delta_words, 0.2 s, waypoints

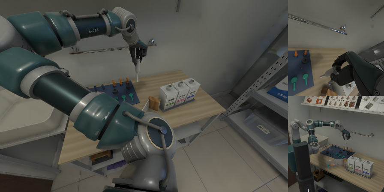R -40 253 531, 0 100 0, 44 0 90, 19, tips 15 29 124, 24 62 125, 6 64 125, -10 43 56, -22 42 51. Base. Head -84 45. Camera 566, 0 71 70, 100 0 0

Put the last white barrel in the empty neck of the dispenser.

R right 65 up 15 near 2 cw 2 close 15t501513497i499494498m500494497r499500500l500500500 B500500500
